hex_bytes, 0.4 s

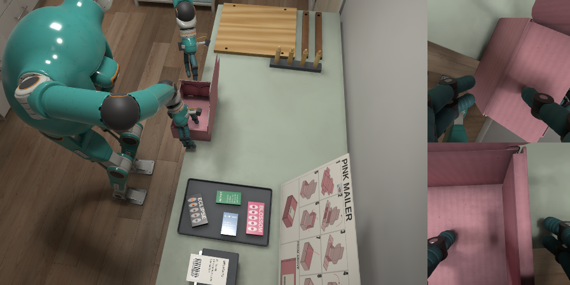R -111 1071 679, 31 94 -11, -14 -7 -99, 100, tips 0 -59 146, 12 58 147, -12 58 146. L -112 993 898, 7 84 -54, 28 -53 -80, 52, tips 0 35 145, 12 -34 147, -12 -35 147. Base. Camera 1095, -3 86 51, 100 3 0

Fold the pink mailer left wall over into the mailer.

80080080080080080031480080080080080080080080080087A8B6921B53A76D678FF80080E800800800800800800800800800800
